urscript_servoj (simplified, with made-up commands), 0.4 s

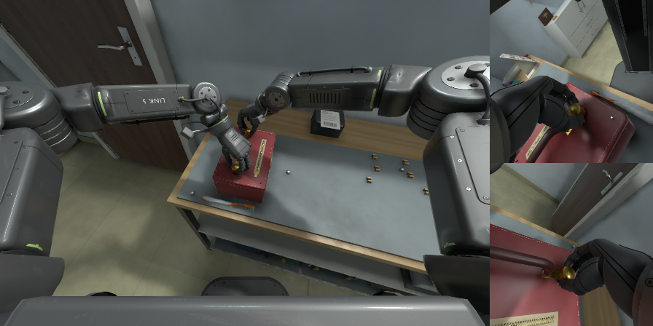R joints 103 24 -115 86 96 -35 13, 591 -12 897, 0 0 -100, 66 75 0, 19, tips 13 23 104, 21 55 105, 5 53 105, -8 33 50, -18 33 45. L joints 97 30 -104 96 -49 64 107, 436 24 897, 0 0 -100, 58 81 0, 19, tips 15 -22 105, 21 -55 105, 4 -53 105, -8 -35 47, -18 -35 42. Torso joints 645. Base. Head 0 52. Camera 130 -1 1308, 61 0 -79, 0 -100 0
right: servoj([1.8026, 0.4180, -2.0075, 1.4957, 1.6738, -0.6182, 0.2270])
right: rq_move(196)
right: set_thumb([0.013, 0.023, 0.104])
right: set_index([0.021, 0.055, 0.105])
right: set_middle([0.005, 0.053, 0.105])
right: set_ring([-0.008, 0.033, 0.050])
right: set_little([-0.018, 0.033, 0.045])
left: servoj([1.6895, 0.5295, -1.8223, 1.6718, -0.8578, 1.1123, 1.8602])
left: rq_move(194)
left: set_thumb([0.015, -0.022, 0.105])
left: set_index([0.021, -0.055, 0.105])
left: set_middle([0.004, -0.053, 0.105])
left: set_ring([-0.008, -0.035, 0.047])
left: set_little([-0.018, -0.035, 0.042])
set_torso([0.645])
set_base([0.000, 0.000, 0.0000])
set_head([-0.0007, 0.9066])

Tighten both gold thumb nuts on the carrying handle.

right: servoj([1.5584, 0.3587, -1.6506, 1.1333, 2.0917, -1.0451, -0.9146])
right: rq_move(189)
right: set_index([0.019, 0.053, 0.105])
right: set_middle([0.005, 0.056, 0.106])
right: set_ring([-0.008, 0.033, 0.055])
right: set_little([-0.018, 0.033, 0.050])
left: servoj([1.9219, 0.6307, -2.0901, 1.9818, -1.1737, 0.5645, 2.7500])
left: rq_move(238)
left: set_thumb([0.015, -0.041, 0.099])
left: set_index([0.018, -0.047, 0.102])
left: set_middle([0.005, -0.046, 0.101])
left: set_ring([-0.009, -0.034, 0.054])
left: set_little([-0.018, -0.033, 0.049])
set_base([0.000, 0.000, 0.0003])
